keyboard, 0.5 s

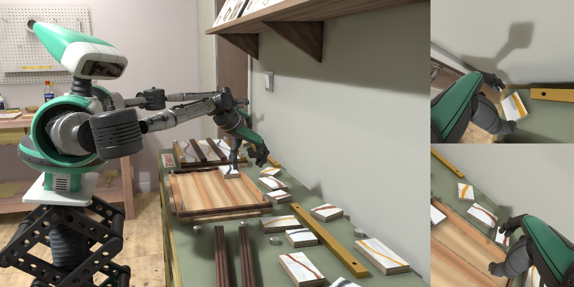R 93 327 1006, -1 100 7, 94 -1 34, 63, tips 15 8 124, 24 85 126, 6 86 125, -10 40 65, -21 39 60. L 131 380 1665, -1 100 -1, -69 -1 -72, 69, tips 15 -5 125, 24 -88 126, 6 -89 125, -10 -40 66, -21 -39 60. Base. Camera 463, 0 25 97, 100 2 0

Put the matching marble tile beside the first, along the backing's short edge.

R> d30 r21 s114 k2 q6 l1 thumb 0 -1 0 middle 0 1 0 L> d2 f9 w1
